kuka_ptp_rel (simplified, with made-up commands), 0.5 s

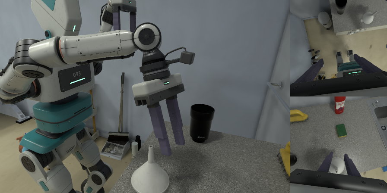R joints 120 16 -123 40 -67 83 -141, 685 -270 1076, 32 -13 -94, -37 -93 0, 46. L joints 160 12 -121 62 -26 115 -135, 358 107 1291, 0 0 -100, 0 -100 0, 128. Torso joints 296. Camera 761 -633 1342, -36 86 -36, 92 39 1

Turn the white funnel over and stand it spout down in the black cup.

R: PTP_REL {A1 1.17, A2 3.38, A3 1.02, A4 9.14, A5 3.10, A6 4.83, A7 8.36}
L: PTP_REL {A1 -0.07, A2 -0.08, A3 0.00, A4 -0.12, A5 -0.01, A6 0.03, A7 -0.03}
